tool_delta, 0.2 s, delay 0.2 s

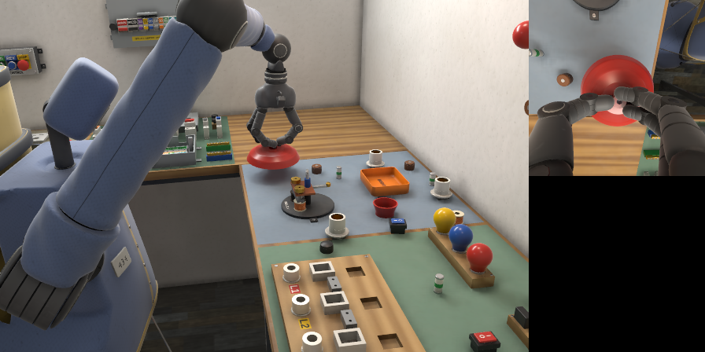R 7 478 1310, -5 100 -2, -99 -6 -12, 6, tips 0 -16 159, 15 5 160, -15 20 162. Base. Camera 571, -2 40 92, 100 4 0

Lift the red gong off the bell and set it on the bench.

R500498550500499500494t500509494i500499500m500484491 B500500500
